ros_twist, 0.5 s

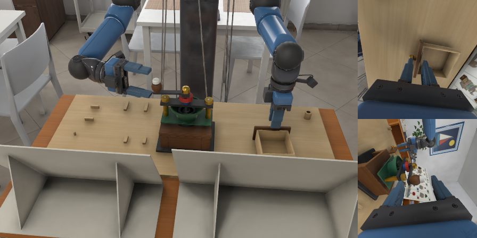R 514 -123 208, 27 96 -2, 0 2 100, 70. L 512 263 89, 0 0 -100, 100 5 0, 24. Base. Camera 1393 53 787, -78 -7 -63, -9 100 0

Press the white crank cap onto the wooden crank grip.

right_twist: {linear: {x: 0.017, y: 0.054, z: 0.002}, angular: {x: 0.00, y: -0.02, z: 0.02}}
right_gripper: {position: 0.030}
left_twist: {linear: {x: 0.000, y: 0.000, z: 0.000}, angular: {x: 0.00, y: 0.00, z: 0.00}}
left_gripper: {position: 0.024}
cmd_vel: {linear: {x: 0.000, y: 0.000}, angular: {z: 0.000}}
